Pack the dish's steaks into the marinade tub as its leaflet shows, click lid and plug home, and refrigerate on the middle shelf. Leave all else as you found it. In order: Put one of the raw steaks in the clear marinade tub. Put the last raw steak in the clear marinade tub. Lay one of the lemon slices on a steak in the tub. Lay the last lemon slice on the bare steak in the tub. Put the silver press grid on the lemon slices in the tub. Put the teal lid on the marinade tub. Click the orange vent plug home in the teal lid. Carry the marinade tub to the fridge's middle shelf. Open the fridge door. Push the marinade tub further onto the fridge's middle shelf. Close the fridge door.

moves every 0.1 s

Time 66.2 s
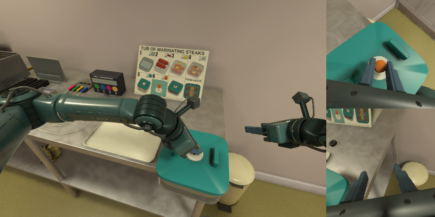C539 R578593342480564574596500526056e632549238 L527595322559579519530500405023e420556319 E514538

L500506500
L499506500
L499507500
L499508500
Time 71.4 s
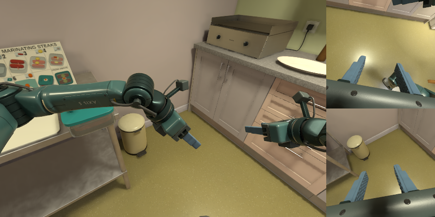C539 R578592342480564574596500526056e632549238 L521587326564577506531481407067e411554316 E514538

L472506517477495487540
L473506518479493484534
L475506518482491482500
L477506517485488481500
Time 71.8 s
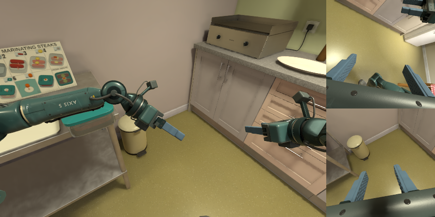C539 R578592342480564574596500526056e632549238 L509589333580560491531447421103e398561306 E514538

L478507518487485481500
L480508518489482481500
L482507518490480482500
L482507518491478485500
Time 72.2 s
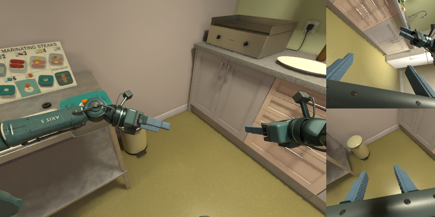C539 R578592342480564574596500526056e632549238 L500592341594534505531426441110e388567294 E514538

L483508518492477487500
L483509517493476488500
L483509517494474490500
L483508516495473493500
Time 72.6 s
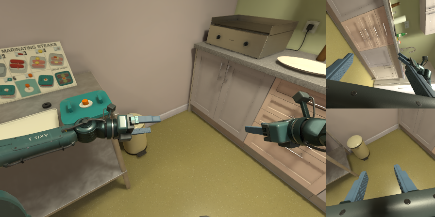C539 R578592342480564574596500526056e632549238 L492596349591520536534414461110e384571284 E514538

L482508515496473494500
L478508514497473495500
L475508512497472496500
L472507510498472496500
